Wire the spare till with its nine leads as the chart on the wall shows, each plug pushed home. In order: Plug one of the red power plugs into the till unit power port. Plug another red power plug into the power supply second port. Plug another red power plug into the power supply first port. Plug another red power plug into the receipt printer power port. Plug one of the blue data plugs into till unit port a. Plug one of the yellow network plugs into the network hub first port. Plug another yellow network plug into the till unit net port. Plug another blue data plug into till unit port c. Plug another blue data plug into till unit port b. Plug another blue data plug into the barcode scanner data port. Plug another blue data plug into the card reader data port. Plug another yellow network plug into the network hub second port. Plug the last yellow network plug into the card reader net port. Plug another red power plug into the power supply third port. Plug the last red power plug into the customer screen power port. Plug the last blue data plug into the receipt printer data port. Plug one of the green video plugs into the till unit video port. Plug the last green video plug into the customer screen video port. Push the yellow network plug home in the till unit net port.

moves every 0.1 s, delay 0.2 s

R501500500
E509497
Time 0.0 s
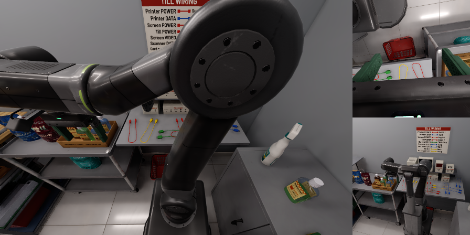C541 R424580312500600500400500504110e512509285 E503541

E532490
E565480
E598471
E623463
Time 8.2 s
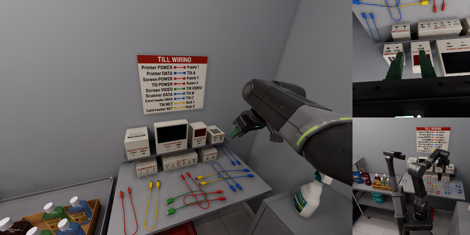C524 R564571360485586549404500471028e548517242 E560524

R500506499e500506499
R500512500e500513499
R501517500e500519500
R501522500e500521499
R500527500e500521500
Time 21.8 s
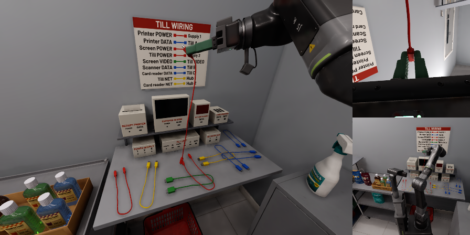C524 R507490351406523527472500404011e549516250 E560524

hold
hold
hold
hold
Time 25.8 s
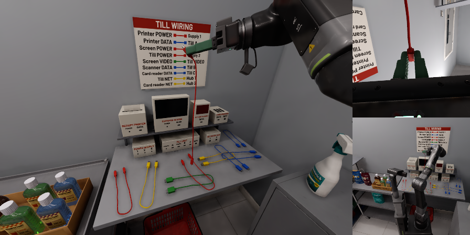C524 R507491351406523527472500404011e549516250 E560524

R525506507
R536509510
R543511512
R549513514
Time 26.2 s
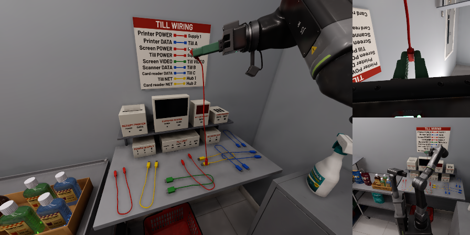C524 R514492353406523527472500404011e549516252 E560524

R553515515
R552516514
R547517512
R539516510
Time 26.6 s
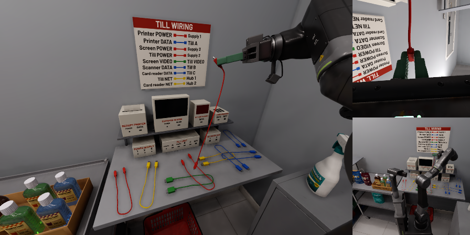C524 R539500360406523527472500404011e554516264 E560524

R531515509500500499500
R521514506
R512512503499500498500
R505507500
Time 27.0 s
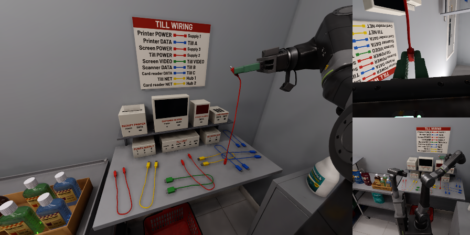C524 R552506365407523527472500404011e558517270 E560524

hold
hold
hold
hold
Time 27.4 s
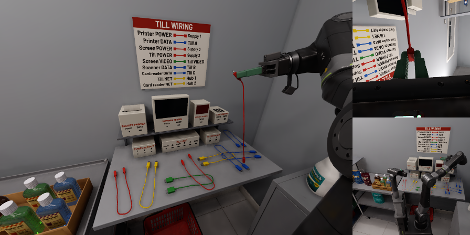C524 R554508365407525527472500404011e560517272 E560524

hold
hold
hold
hold
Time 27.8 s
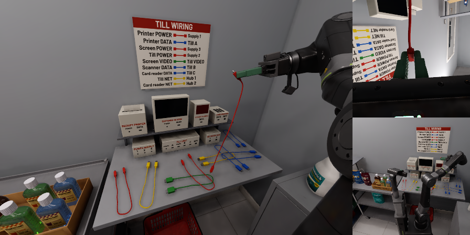C524 R554508365407525527472500404011e559517272 E560524

hold
hold
hold
hold
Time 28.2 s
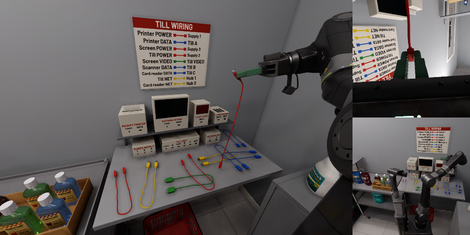C524 R554508365407525527472500404011e559517272 E560524

hold
hold
hold
hold
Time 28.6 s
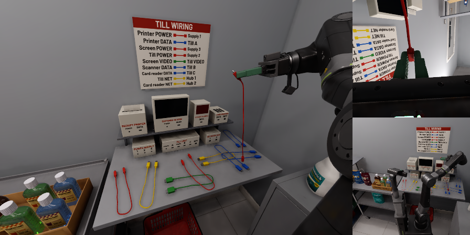C524 R554508365407525527472500404011e559517272 E560524

hold
hold
hold
hold
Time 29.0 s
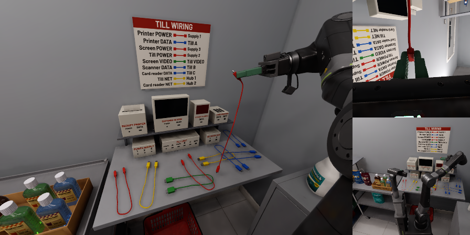C524 R554508365407525527472500404011e559517272 E560524

hold
hold
hold
hold
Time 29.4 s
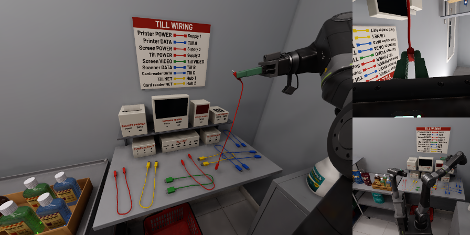C524 R554508365407525527472500404011e559517272 E560524

hold
hold
hold
hold
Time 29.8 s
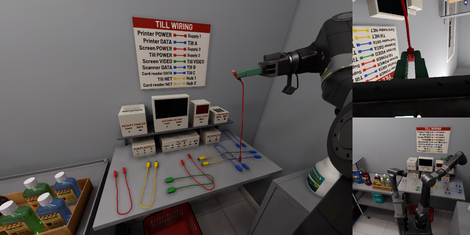C524 R554508365407525527472500404011e559517272 E560524

hold
hold
hold
hold
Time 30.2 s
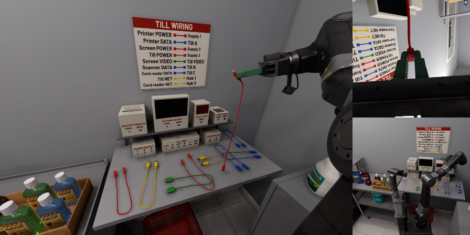C524 R554508365407525527472500404011e559517272 E560524

hold
hold
hold
hold
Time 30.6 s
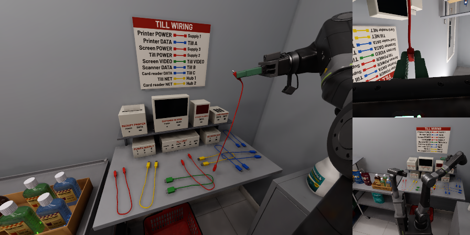C524 R554508365407525527472500404011e559517272 E560524

hold
hold
hold
hold
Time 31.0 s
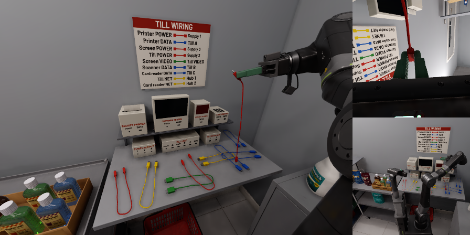C524 R554508365407525527472500404011e559517272 E560524

hold
hold
hold
hold
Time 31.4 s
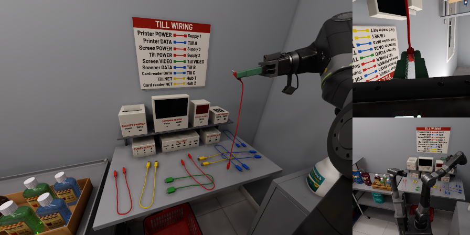C524 R554508365407525527472500404011e559517272 E560524

hold
hold
hold
hold
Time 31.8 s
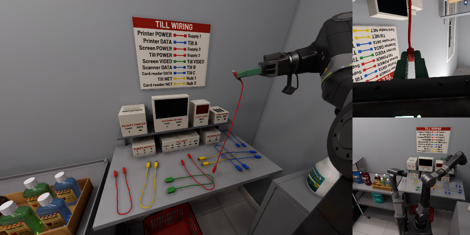C524 R554508365407525527472500404011e559517272 E560524

hold
hold
hold
hold
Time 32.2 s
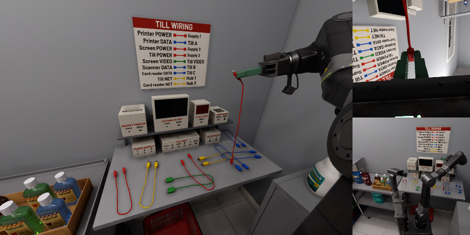C524 R554508365407525527472500404011e559517272 E560524

hold
hold
hold
hold
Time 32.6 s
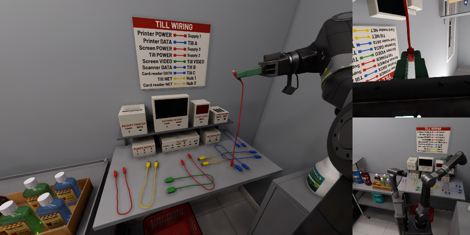C524 R554508365407525527472500404011e559517272 E560524

hold
hold
hold
hold
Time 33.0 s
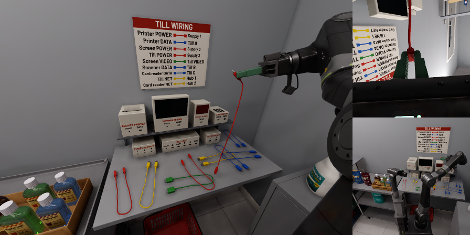C524 R554508365407525527472500404011e559517272 E560524

hold
hold
hold
hold
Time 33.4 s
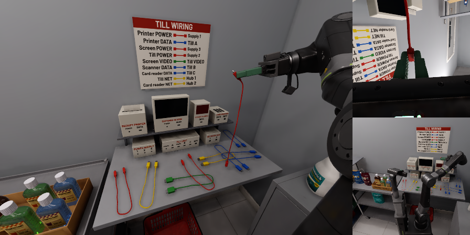C524 R554508365407525527472500404011e559517272 E560524

hold
hold
hold
hold
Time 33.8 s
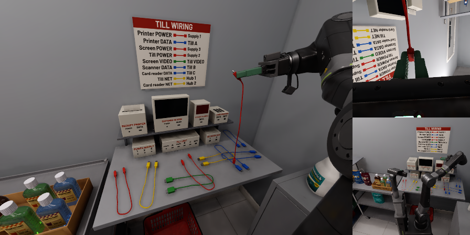C524 R554508365407525527472500404011e559517272 E560524

hold
hold
hold
hold
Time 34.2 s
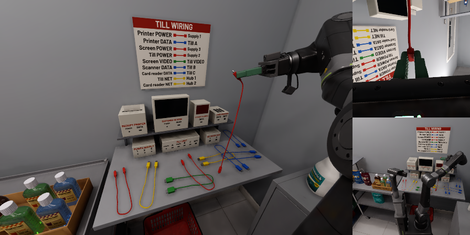C524 R554508365407525527472500404011e559517272 E560524

hold
hold
hold
hold
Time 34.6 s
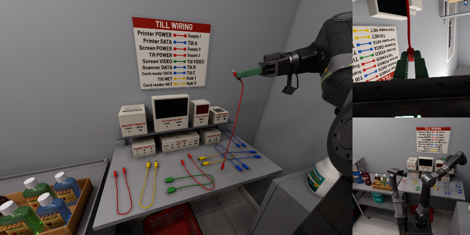C524 R554508365407525527472500404011e559517272 E560524

hold
hold
hold
hold
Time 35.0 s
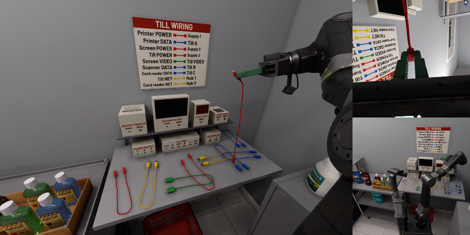C524 R554508365407525527472500404011e559517272 E560524

hold
hold
hold
hold
